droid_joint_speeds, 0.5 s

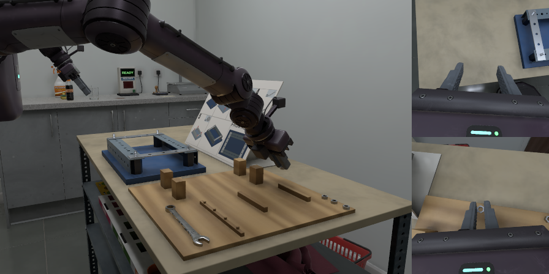R joints 97 45 -124 71 -23 1 -71, 734 -310 60, 66 16 -74, 23 -97 0, 13. L joints 110 121 -82 133 -80 9 -87, 358 432 218, 56 -11 -82, -20 -98 0, 60. Torso joints 721. Base. Camera 169 -979 309, 44 87 -20, 89 -45 -1

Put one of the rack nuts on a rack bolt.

[0.29, -0.02, 0.10, 0.58, -0.29, -0.24, 0.18, 0.90, 0.00, 0.00, -0.01, 0.00, 0.01, -0.01, 0.00, 0.45, 0.003, 0.000, 0.000, 0.000]
